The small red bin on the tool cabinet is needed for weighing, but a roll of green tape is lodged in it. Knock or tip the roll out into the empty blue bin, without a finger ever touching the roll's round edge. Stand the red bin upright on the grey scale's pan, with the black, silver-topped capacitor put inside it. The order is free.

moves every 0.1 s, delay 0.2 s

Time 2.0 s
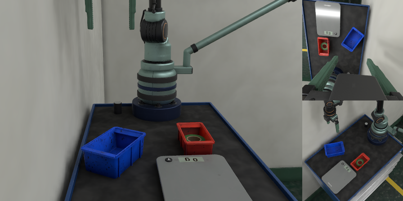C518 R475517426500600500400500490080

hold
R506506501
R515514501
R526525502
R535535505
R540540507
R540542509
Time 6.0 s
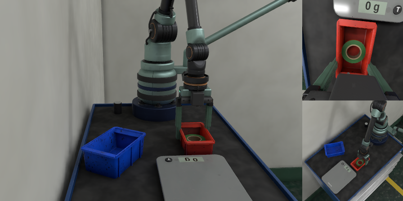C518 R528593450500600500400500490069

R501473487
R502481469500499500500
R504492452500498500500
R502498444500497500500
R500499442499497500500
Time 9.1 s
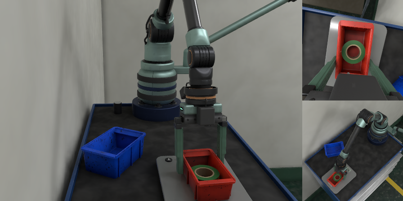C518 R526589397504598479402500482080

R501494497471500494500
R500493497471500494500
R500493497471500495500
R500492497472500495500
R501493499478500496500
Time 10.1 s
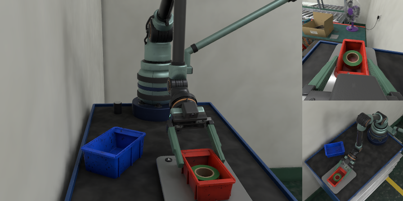C518 R526584395517548414402500481080

hold
R500501499500500500460
R500501499500500500460
R500500500500500500460
R500500500500500500490
R500499500500500500490
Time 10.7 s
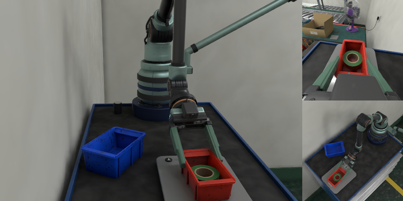C518 R526584395517547413402500481069

R500495500500500500490
R500488501501500500500
R497478501504501500500
R493471502507502500500
R488472504513504500500
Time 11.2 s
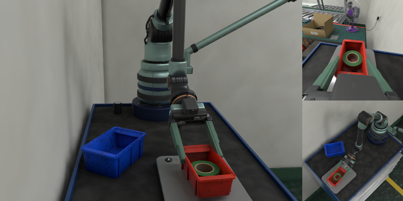C518 R526581395516548414402500481069

R484476506519506501500
R481478507522507501500
R480480509524507501500
R479481510524508500500
R478481512526509500500
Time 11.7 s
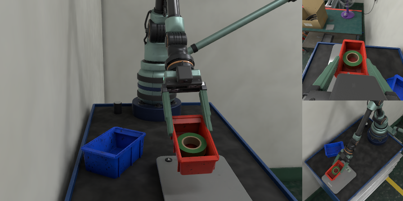C518 R517565399508576436400504493069

R477481514528510500500
R478482516529510500500
R478485516529510500500
R478488516529510500500
R479490517529510500500
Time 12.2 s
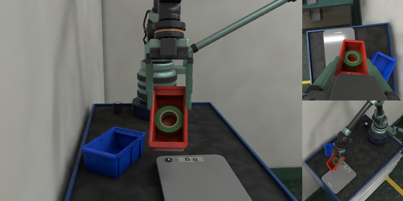C518 R507556405501597476401504511069

R480492518529510500500
R482494518529510499500
R483496518529510499500
R484498518529510499500
R485500517529510499500
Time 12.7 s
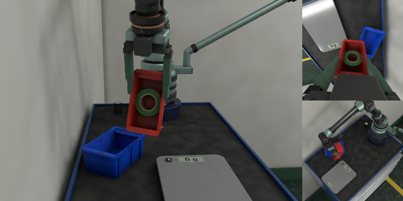C518 R496551414502596529405493529069

R486502517529510499500
R487504517529509499500
R488506516527508499500
R491510511520506499500
R495513507513503499500
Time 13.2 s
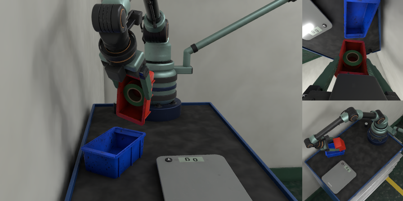C518 R487553424515563576411475538069

R498513503507501499500
R500511501
R500506500
hold
hold
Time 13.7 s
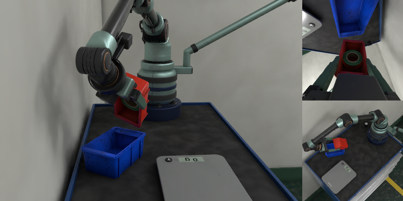C518 R485558426518553583412471537069

R500500500
hold
hold
hold
hold
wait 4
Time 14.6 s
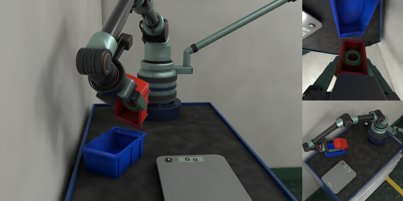C518 R485559426518553583412471537069

hold
hold
hold
hold
hold
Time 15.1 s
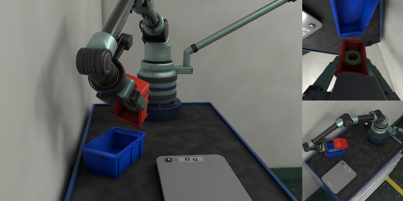C518 R485559426518553583412471537069

hold
hold
hold
hold
hold
